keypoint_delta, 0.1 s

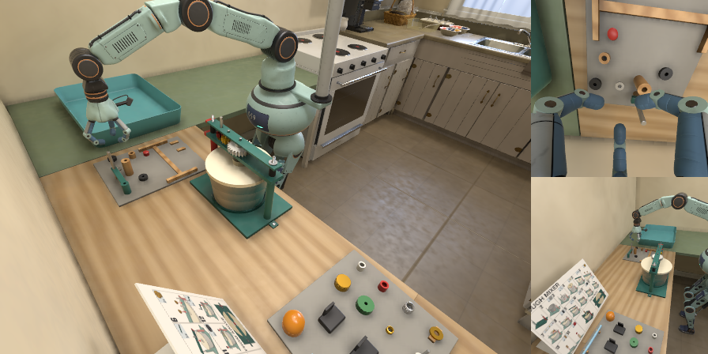R -483 534 780, 0 100 0, 31 0 -95, 47, tips 0 -31 132, 27 15 132, -27 16 132. Base. Camera 661, 5 64 76, 100 -7 0

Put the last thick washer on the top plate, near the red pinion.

R497524498492500502508500499t500500500i500501500m500500500
